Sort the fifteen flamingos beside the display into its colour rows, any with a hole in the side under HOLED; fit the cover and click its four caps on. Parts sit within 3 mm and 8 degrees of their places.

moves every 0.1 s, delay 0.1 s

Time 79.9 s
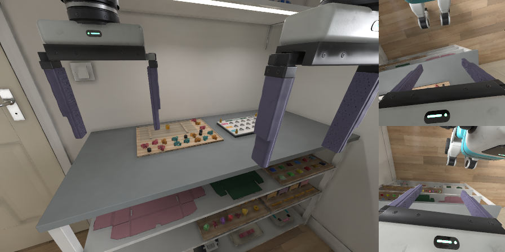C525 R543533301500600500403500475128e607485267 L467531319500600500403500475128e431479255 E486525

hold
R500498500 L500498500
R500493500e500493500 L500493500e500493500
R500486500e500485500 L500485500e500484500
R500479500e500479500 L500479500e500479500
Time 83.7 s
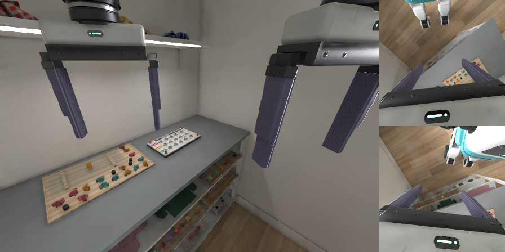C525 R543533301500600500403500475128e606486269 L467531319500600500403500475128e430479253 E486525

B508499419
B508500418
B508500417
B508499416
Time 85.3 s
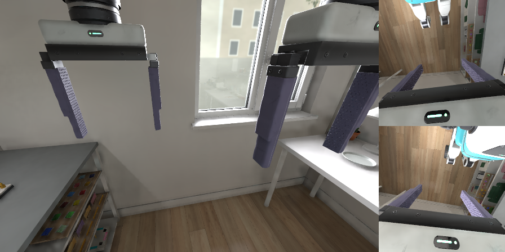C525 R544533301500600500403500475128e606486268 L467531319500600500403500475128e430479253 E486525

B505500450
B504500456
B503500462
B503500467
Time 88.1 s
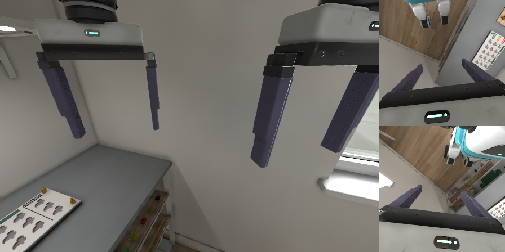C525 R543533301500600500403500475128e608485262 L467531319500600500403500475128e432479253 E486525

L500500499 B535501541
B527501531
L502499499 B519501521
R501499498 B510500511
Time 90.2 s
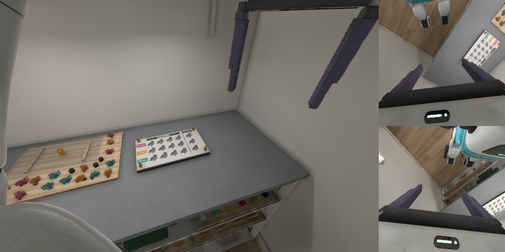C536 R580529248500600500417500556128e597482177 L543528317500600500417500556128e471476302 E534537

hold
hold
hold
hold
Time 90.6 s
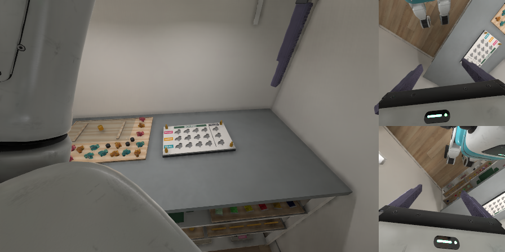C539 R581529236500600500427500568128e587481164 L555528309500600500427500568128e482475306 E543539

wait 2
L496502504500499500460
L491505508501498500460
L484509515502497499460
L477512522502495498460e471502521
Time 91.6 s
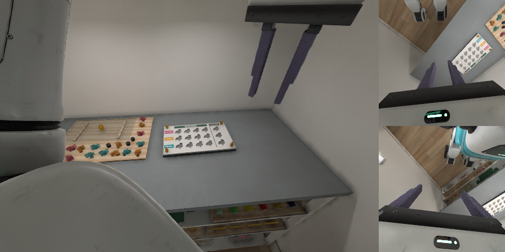C539 R581529236500600500427500568128e587482163 L538537325504600506418500558033e464478318 E543539

L454524534504490498500e451526526
L454523533504490498500e452529521
L453523531504490498500e453531517
L452524529504490499500e454535514
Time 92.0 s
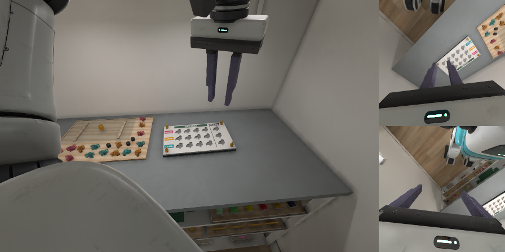C539 R581529236500600500427500568128e587481163 L518547340507599512410501545033e442489330 E543539

L452524526504490499500e456538510
L452524525505490499500
L452523523505490499500
L451523520504490500500e462546497
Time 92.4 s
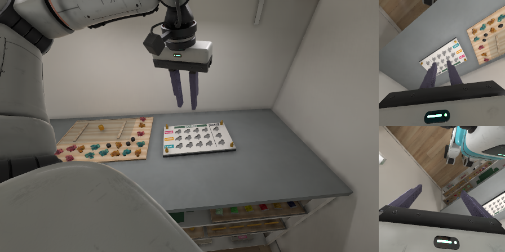C539 R581529236500600500427500568128e587482163 L497558352507598520405501530033e421506334 E543539

L451524518504490500500
L451524517505489500500
L450523514505489500500
L449523512505490501500
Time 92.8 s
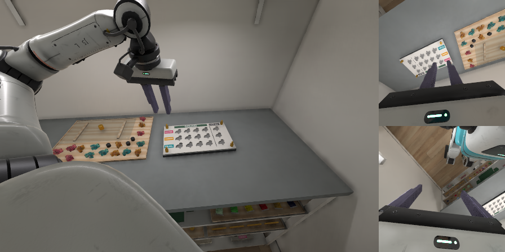C539 R581528236500600500427500568128e587481163 L476568359505596527401501515033e405528331 E543539

L449523511505490501500e474549473
L449524509505490501500e475543466
L448524506504489501500e475535460
L449523504504489501500e476526455
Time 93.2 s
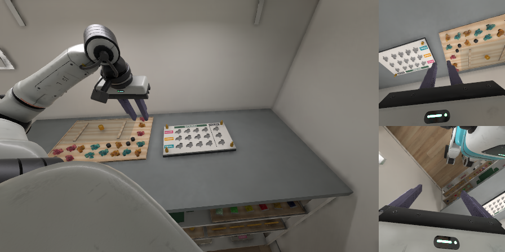C539 R581529236500600500427500568128e587481163 L453579364501594535400501500033e393550319 E543539

L448523502505490501500e476516448
L447523500505490501500e477506443
L447523498505490502500e482504443
L448522496505490502500e489509445
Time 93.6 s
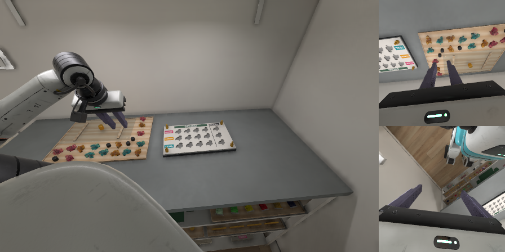C539 R581528236500600500427500568128e587482163 L430589364494591541401501484033e382558296 E543539

L452521494504491501500e496513450
L457519494504492501500e500512456
L465516494503493501500e502508466
L473512494502494501500e502506475
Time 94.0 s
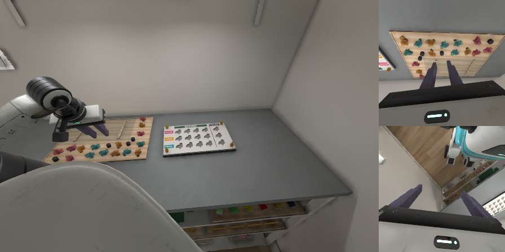C539 R581529236500600500427500568128e587481163 L410598362487588545404500472033e380563274 E543539

L482508496502496501500e502504483
L489505498501498501500e501502490
L495503499e501501496
L498501499
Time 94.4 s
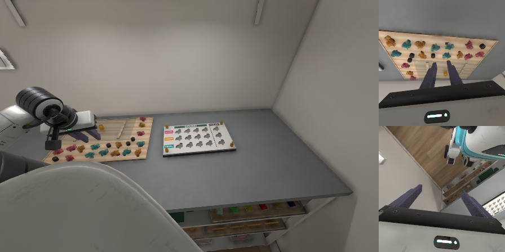C539 R581529236500600500427500568128e587482163 L403601360484587546406500467033e381565266 E543539

L499500500
hold
L500500500
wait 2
L502501501499498499500
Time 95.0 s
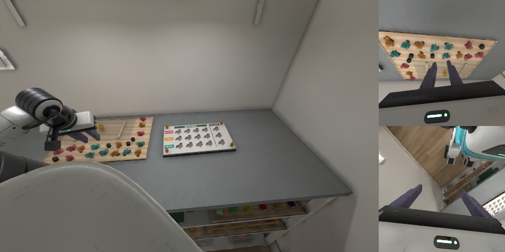C539 R581529236500600500427500568128e587482163 L402602360484587546406500467033e381565265 E543539

L505501502497497498500
L509502504493495497500
L513504506489493496500
L519505508486490494500e497481547
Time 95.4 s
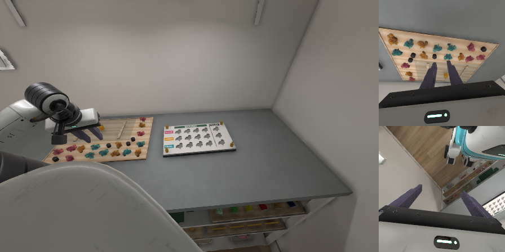C539 R581529236500600500427500568128e587482163 L405602361484591538408500461033e380564271 E543539

L523506509484488492500e500477550
L524508508484488492500e503474546
L522511508486488492500e506480538
L519515507489490492500
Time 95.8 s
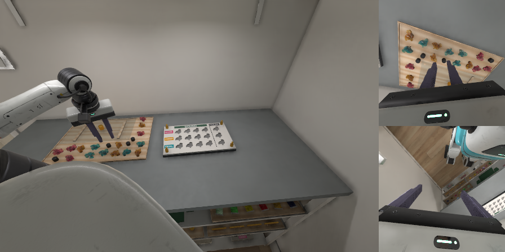C539 R581529236500600500427500568128e587482163 L415606365490599514416499446033e380554292 E543539

L514517506491493493500
L510516504494496495500
L507514503497497497500
L503510501
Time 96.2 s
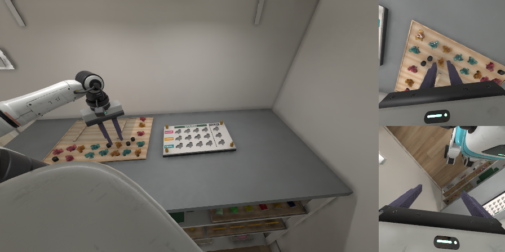C539 R581529236500600500427500568128e587481163 L421613367498600501422499438033e383550302 E543539

L501505500
L500502500500500499500
hold
L500500500500500500500
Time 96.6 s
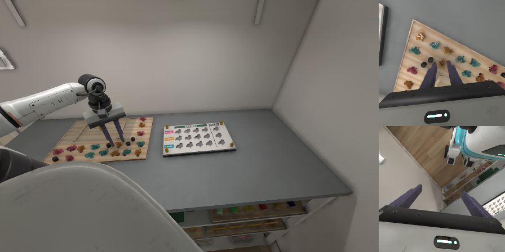C539 R581529236500600500427500568128e587481163 L421615367500600500423500437033e383550303 E543539

hold
hold
hold
L500503500
L500506499
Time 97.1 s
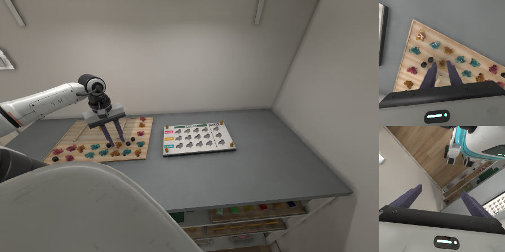C539 R581529236500600500427500568128e587481163 L421615367500600500422500437033e383550303 E543539

L499507499
L499507499
L500506500
hold
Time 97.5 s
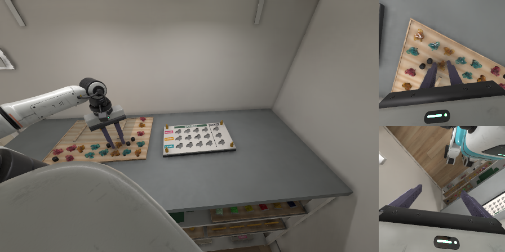C539 R581529236500600500427500568128e587481163 L421618367500600500422500437033e383550302 E543539

L500501500
L500501500500499500467
hold
hold
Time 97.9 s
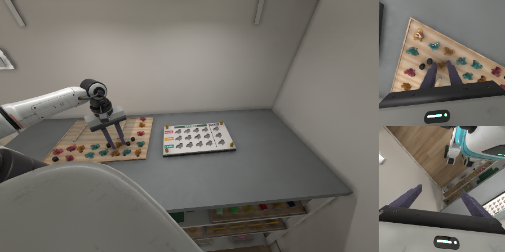C539 R581529236500600500427500568128e587481163 L421619367500600500423500436031e383550302 E543539

hold
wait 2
L500497500
L500493500
L500488500e501503501
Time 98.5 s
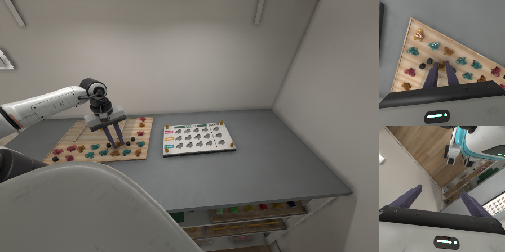C539 R581529236500600500427500568128e587481163 L421618367500600500423500436023e383550302 E543539

L501484500500501500500
L505482500500503500500
L510483501500504500500
L520485503500508500500
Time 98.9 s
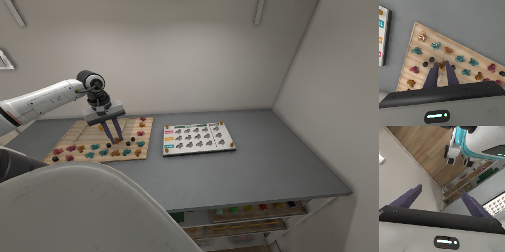C539 R581529236500600500427500568128e587481163 L423611367500600501421500438023e383550303 E543539

L530488504499512500500
L540492505499516500500
L548494506500520500500
L554497507500523499500
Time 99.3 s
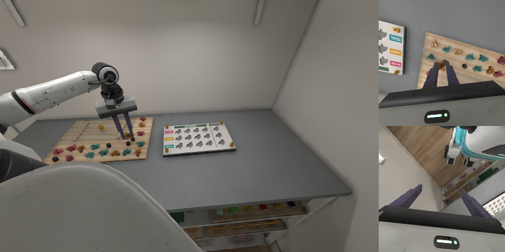C539 R581529236500600500427500568128e587481163 L437606369499600500410499456023e387546311 E543539

L557499507500524499500
L557500507500523499500
L557500507500523499500
L557500507500524499500
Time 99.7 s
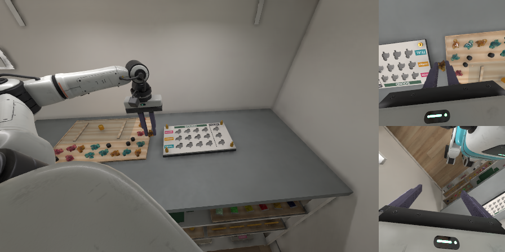C539 R581529236500600500427500568128e587481163 L462605372500600500401500490023e399540327 E543539

L557500507501524499500e542484529
L557500507501524499500e544484526
L556499508501523500500e547486523
L552500506500521500500
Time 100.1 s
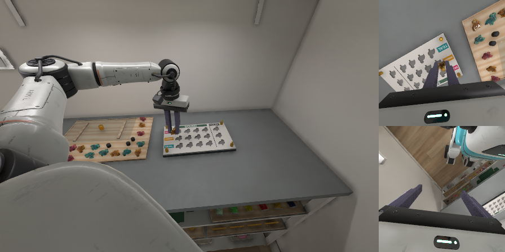C539 R581529236500600500427500568128e587481163 L487606375500600500404500526023e417533340 E543539

L547500506500519499500
L538500505500516499500
L529500503501512499500
L519499502501508499500
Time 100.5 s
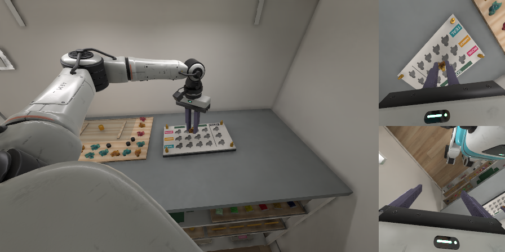C539 R581529236500600500427500568128e587481163 L506606377500600499414500551023e436530347 E543539

L511500502500505500500
L506500501500503500500
L503500501
hold
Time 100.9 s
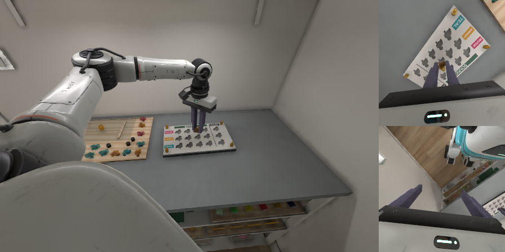C539 R581529236500600500427500568128e587481163 L510606378500600500418500557023e442530348 E543539

hold
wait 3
L500502500
L500505500
L501509500
